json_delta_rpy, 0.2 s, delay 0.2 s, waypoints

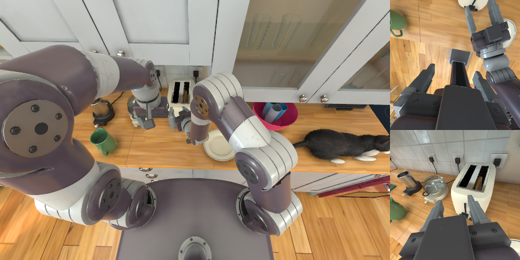R 482 99 1162, 79 45 -40, 50 -87 0, 60. L 320 144 1300, 0 0 -100, 0 -100 0, 94. Camera 10 3 1779, 52 1 -85, 3 -100 0

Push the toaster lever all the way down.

{"right": {"position": {"x": -5.7, "y": -0.1, "z": 28.2}, "rotation": {"roll": -0.1, "pitch": 0.2, "yaw": -0.2}}, "left": {"position": {"x": 0.1, "y": -0.1, "z": 0.0}, "rotation": {"roll": 0.1, "pitch": -0.1, "yaw": 0.0}}}
